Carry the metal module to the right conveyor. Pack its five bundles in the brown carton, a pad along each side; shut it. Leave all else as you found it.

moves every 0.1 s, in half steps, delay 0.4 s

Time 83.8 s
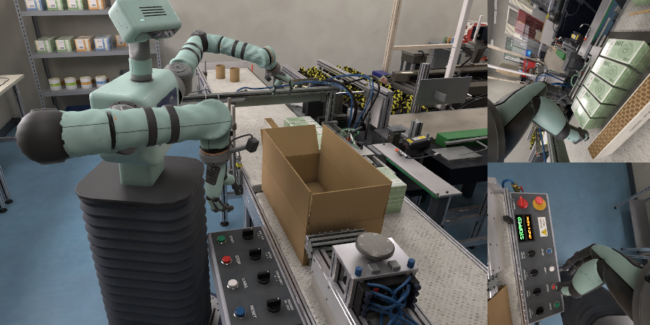C527 R492611422544576547448565444025t512521604i518558605m503558605e417557388 L545617645493594533402500480060t513497605i517424605m504424605e455559647

L500596497
L500578497
L500554497
L498526499
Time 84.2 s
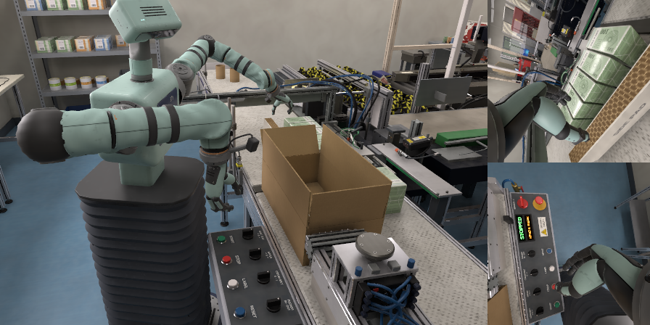C527 R492611422544576547448565444025t512521604i518558605m503558605e417557389 L546640645493594533402500480062t513498605i517423605m504423605e462564647

hold
hold
hold
hold
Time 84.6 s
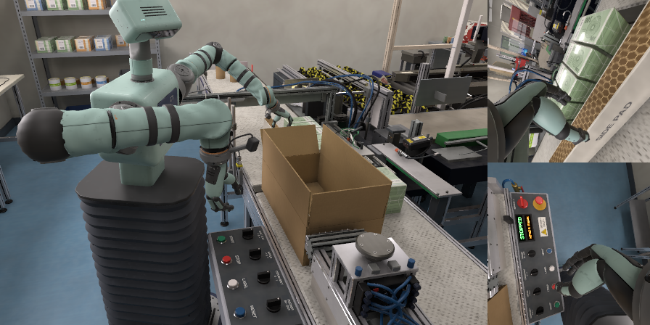C527 R492611422544576547448565444025t512521604i518558605m503558605e417557389 L546656644493594533402500480062t513498605i517423605m504423605e469570646

hold
hold
L499496502
hold
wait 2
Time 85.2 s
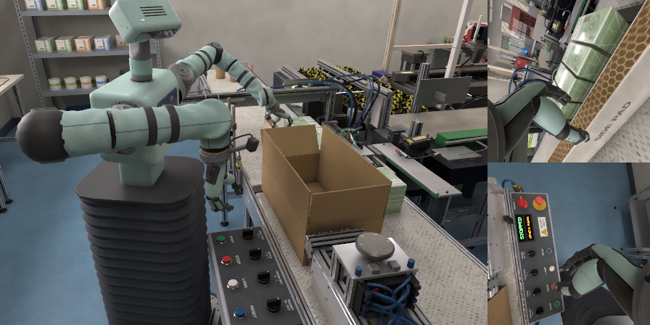C527 R492611422544576547448565444025t512521604i518558605m503558605e417557389 L546656644493594533402500480062t513498605i517423605m504423605e469571645

L499514502
L499530502e520512493
L499536502
L500536500
L497534500
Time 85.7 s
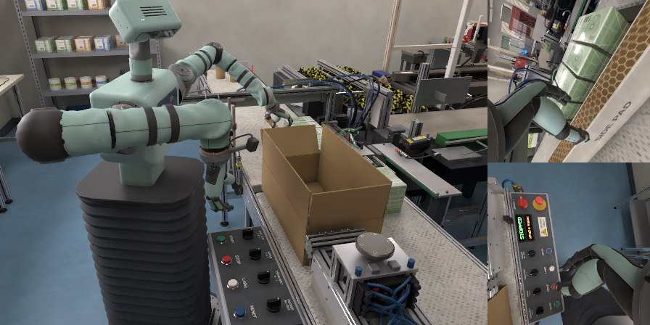C527 R492611422544576547448565444025t512521604i518558605m503558605e417557389 L546656645493594533402500480062t513498605i517423605m504423605e469571645

L498530499
L498516499
hold
L497496500
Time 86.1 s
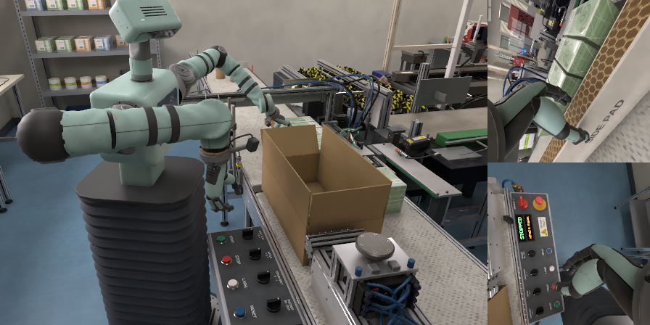C527 R492611422544576547448565444025t512521604i518558605m503558605e417557389 L547665645493594533402500480062t513498605i517423605m504423605e473574644

hold
hold
hold
Lt500496500i500504500m500505500
hold
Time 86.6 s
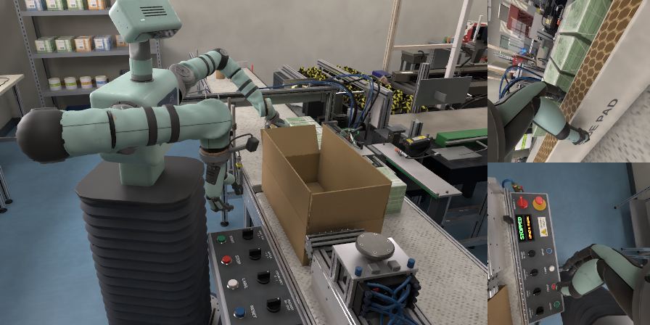C527 R492611422544576547448565444025t512521604i518558605m503558605e417557389 L547668645493594533402500480062t513498605i517423605m504423605e475577644

Lt500496500i500504500m500505500
Lt500496500i500504500m500505500
Lt500496500i500505500m500505500
Lt500496500m500505500
Lt500496500i500505500m500505500
Lt500496500i500505500m500505500
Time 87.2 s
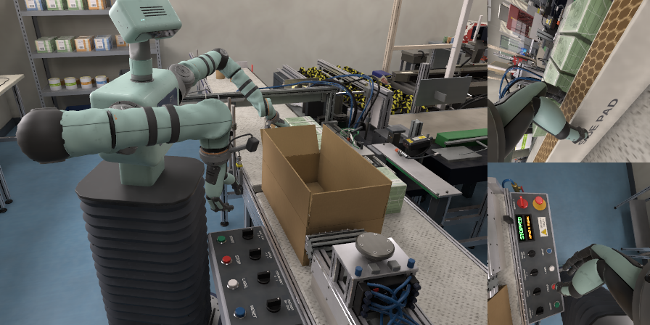C527 R492611422544576547448565444025t512521604i518558605m503558605e417557389 L547668645493594533402500480054t513495605i517427605m504428605e475577644

Lt500496500i500505500m500505500
Lt500501500i500505500m499500500
Lt500498500i500502500m500501500
Lt500491499i500505499m500503499
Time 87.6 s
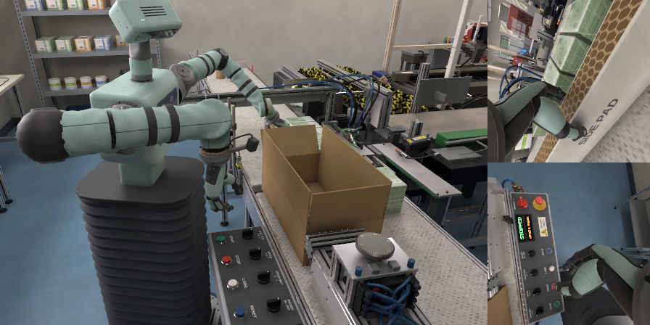C527 R492611422544576547448565444025t512521604i518558605m503558605e417557389 L547668645493594533402500480045t513491605i517432605m504433605e475577644

L498498499502500501500t501483497i500508498m500505498
Lt501482497i500510498m500506498
Lt501482497i500511498m500507498
hold
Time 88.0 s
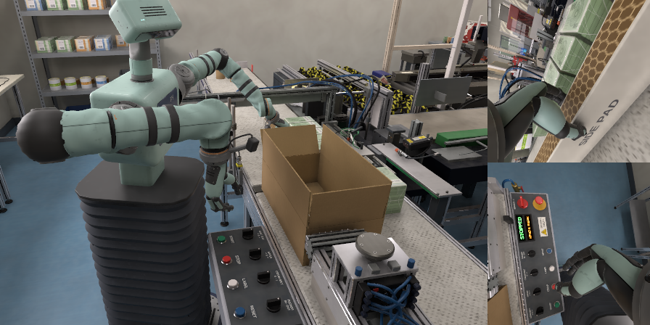C527 R492611422544576547448565444025t512521604i518558605m503558605e417557389 L547668645493594533402500480042t513491605i517436606m503435606e475577644

L497496500
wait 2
L499472502
L498448506
L493436515
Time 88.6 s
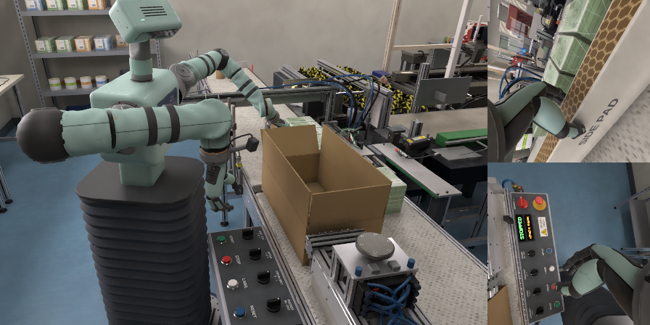C527 R492611422544576547448565444025t512521604i518558605m503558605e417557389 L547669645493594534402500480038t513488604i518437605m503436605e475577644

L492430524
L493418522
L495406516
L498396509
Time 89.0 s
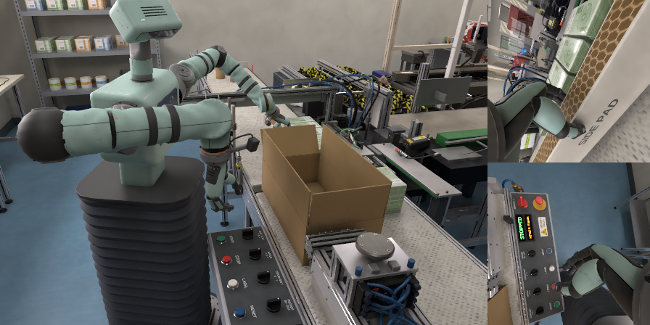C527 R492611422544576547448565444025t512521604i518558605m503558605e417557389 L547662646493594534402500480038t513488604i518437605m503436605e473574644

L499392502
L497392500500500500500
L497392500
L498392499
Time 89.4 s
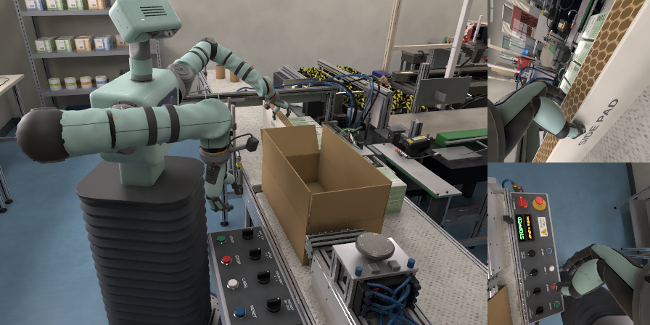C527 R492611422544576547448565444025t512521604i518558605m503558605e417557389 L546643650493594534402500480038t513488604i518437605m503436605e464566647

L498390499
L498390499
L499394494
L499404474500494500500
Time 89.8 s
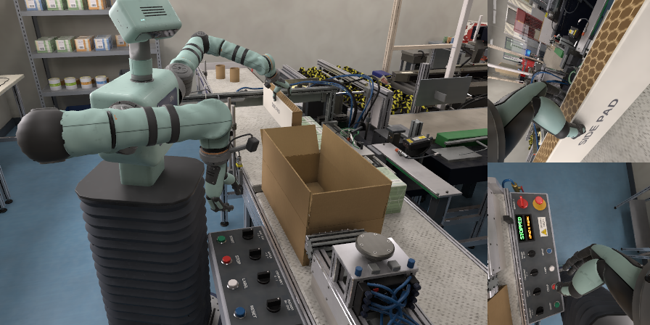C527 R492611422544576547448565444025t512521604i518558605m503558605e417557389 L545620650493594534402500480038t513488604i518437605m503436605e456561647

L498418450500486500500
L500450422500480500500
L502478403502474501500
L502494396502472501500e569490475
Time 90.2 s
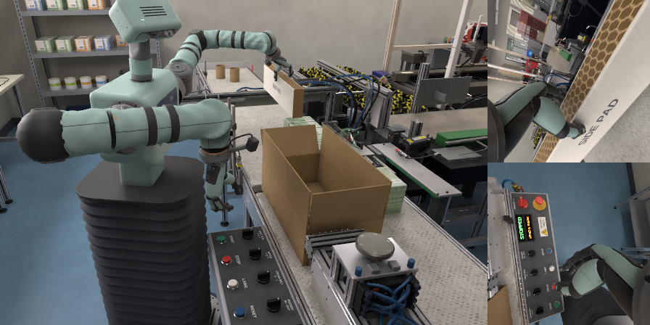C527 R492611422544576547448565444025t512521604i518558605m503558605e417557389 L545597649493594533402500480038t513488604i518437605m503436605e453558647

L502498393501472498500
L500500392501472498500
L499502393500472500500
L499500393500472500500
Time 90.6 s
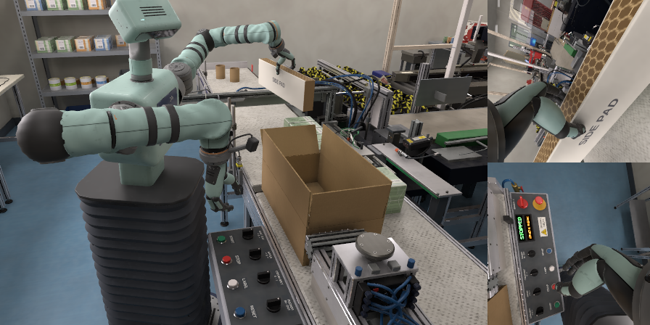C527 R492611422544576547448565444025t512521604i518558605m503558605e417557389 L545589632487594532407499464038t513488604i518437605m503436605e462557645

L500500399500472500500
L499500419500478500500
L498498443500486500500
L498498473499492502500
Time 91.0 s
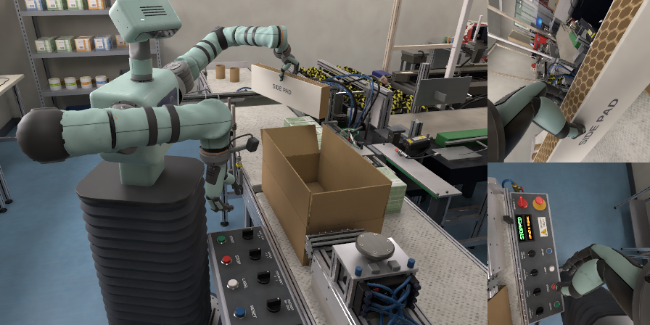C527 R492611422544576547448565444025t512521604i518558605m503558605e417557389 L546589608482594529416500446038t513488604i518437605m503436605e478554636

L496498495
hold
hold
hold
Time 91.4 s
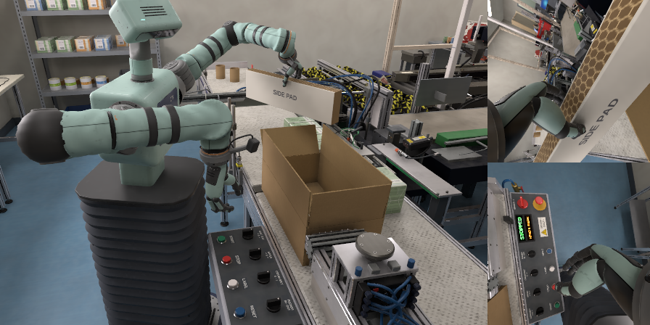C527 R492611421544576547448565444025t512521604i518558605m503558605e417557389 L546589592477594527425501434038t513488604i518437605m503436605e490548624

hold
B500501497
B501502486
B501503472
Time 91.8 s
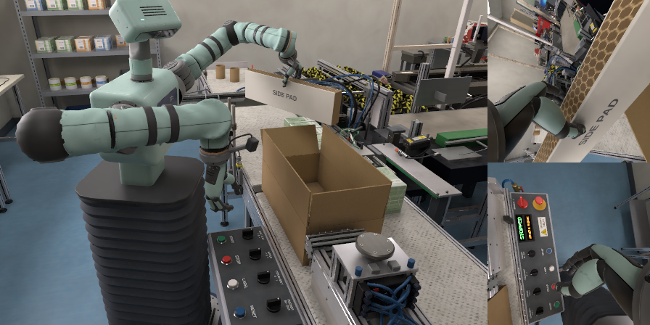C527 R492611422544576547448565444025t512521604i518558605m503558605e417557389 L546590592477594526425500434038t513488604i518437605m503436605e490547623

B502505459
B503507447
B503507438
B503508431
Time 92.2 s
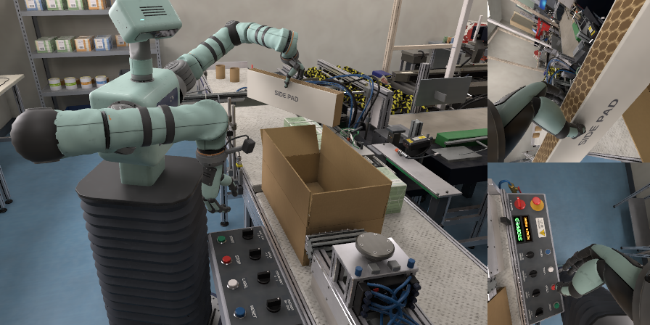C527 R489611420546576546446565446025t512521604i518558605m503558605e414557389 L548590589478594527423500436038t513488604i518437605m503436605e492547622

B504509428
B504508429
B503507433
B503507439
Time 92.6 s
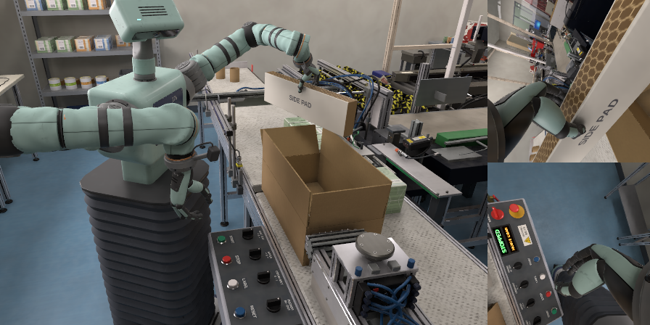C527 R473611413553576537438565456025t512521604i518558605m503558605e396557394 L560590569482594530414500450038t513488604i518437605m503436605e509547612

B503506450
B502505462
B501503475
hold
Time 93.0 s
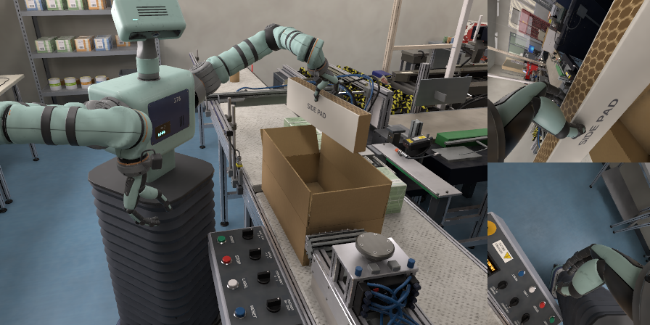C527 R452611407559576525430565470025t512521604i518558605m503558605e372557406 L569590541489594533405500469038t513488604i518437605m503436605e529547594

hold
hold
hold
hold
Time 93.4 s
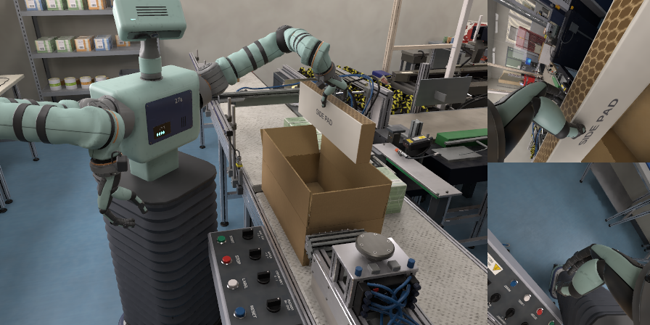C527 R441611406562576519427565477025t512521604i518558605m503558605e359557414 L572590528493594534402500479038t513488604i518437605m503436605e538547582

L501528498
L502560494
L502584491
L502598491497500500500
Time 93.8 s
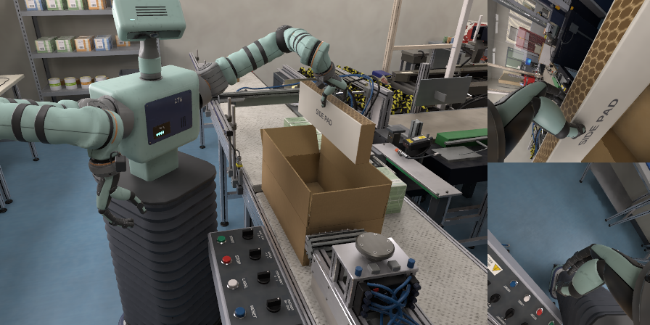C527 R441611406562576519427565477025t512521604i518558605m503558605e359557415 L572590528493594534402500479038t513488604i518437605m503436605e539547582

L503602490
L503598490497502500500
L500580493
L500556497497500500500e511540489
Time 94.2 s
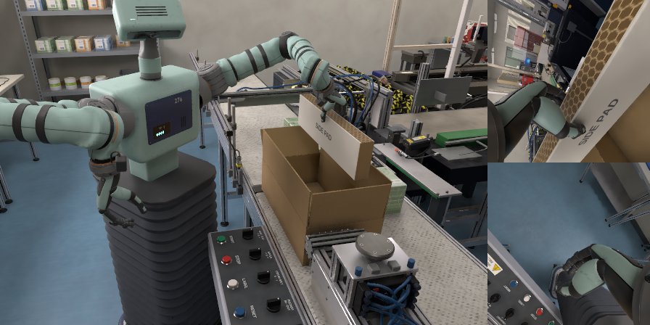C527 R441611406562576519427565477025t512521604i518558605m503558605e359557414 L572605526492594534402500479038t513488604i518437605m503436605e541552580

L498528499
hold
hold
L499496502
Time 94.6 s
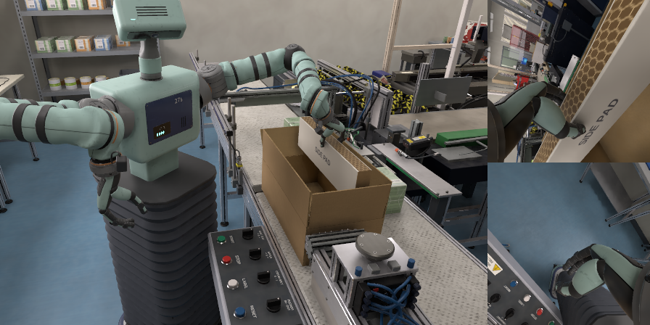C527 R441611406562576519427565477025t512521604i518558605m503558605e359557415 L573625524492594533402499479038t513488604i518437605m503436605e545562577

L500498500
L500506493500500497500
L503514487501502496500
L502520491501502496500
L500524497501500496500
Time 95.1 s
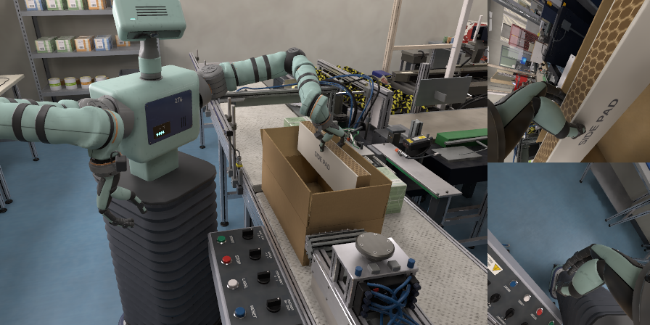C527 R441611406562576519427565477025t512521604i518558605m503558605e359557415 L573627524492594532402499479038t513488604i518437605m503436605e546565577

L500532500500500493500
L500538503502500491500
L500544503500500490500
L500548503501500488500
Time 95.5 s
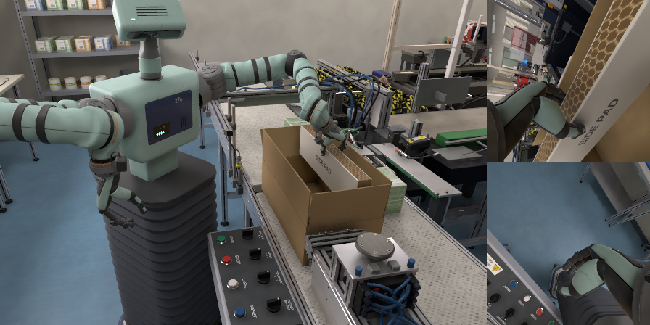C527 R441611406562576519427565477025t512521604i518558605m503558605e359557415 L574631521494594533402501480038t513488604i518437605m503436605e547567574

L502550504503500487500
L503548502503500487500
L502550504503500487500
L500550503501500486500
